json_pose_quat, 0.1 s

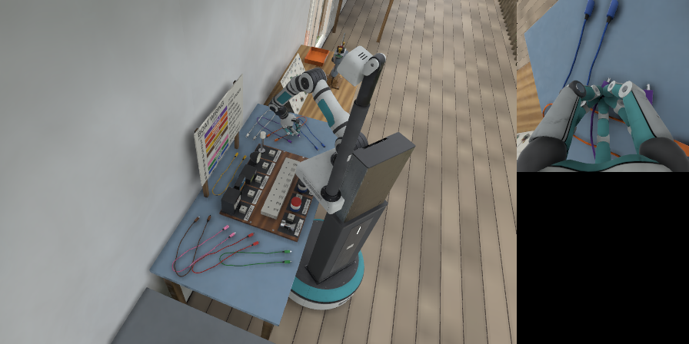R 558 -89 842, -33 -49 -81, 52 62 -59, 7, tips 0 -12 145, 12 -4 145, 6 8 145, -7 11 146, -12 -6 146. Base. Camera -613 922 2196, 55 -35 -76, -50 -87 4
{"arm": {"position": [0.558, -0.089, 0.842], "rotation": [0.079, -0.314, -0.897, 0.300], "gripper": 0.007, "thumb": [0.000, -0.012, 0.145], "index": [0.012, -0.004, 0.145], "middle": [0.006, 0.008, 0.145], "ring": [-0.007, 0.011, 0.146], "little": [-0.012, -0.006, 0.146]}, "base": [0.000, 0.000, 0.000]}

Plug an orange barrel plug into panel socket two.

{"arm": {"position": [0.558, -0.089, 0.846], "rotation": [0.001, -0.409, -0.850, 0.333], "gripper": 0.000, "thumb": [0.000, -0.011, 0.144], "index": [0.008, -0.002, 0.143], "middle": [0.004, 0.007, 0.143], "ring": [-0.004, 0.006, 0.143], "little": [-0.009, -0.003, 0.143]}}
